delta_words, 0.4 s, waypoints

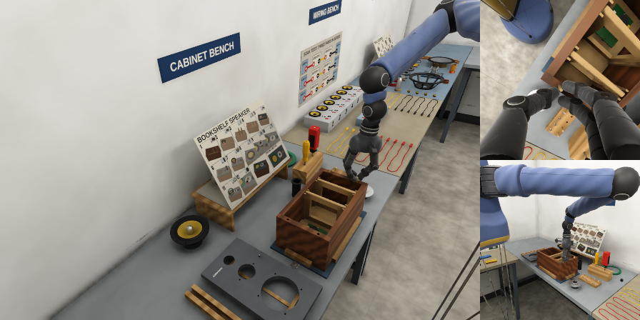R 402 709 915, -7 100 -5, -99 -7 9, 0, tips 0 -12 177, 15 13 178, -15 7 176. Base. Camera 890, -3 56 83, 100 6 0

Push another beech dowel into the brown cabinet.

R right 0 open 14t500493500i500505500m500510501 B500500500
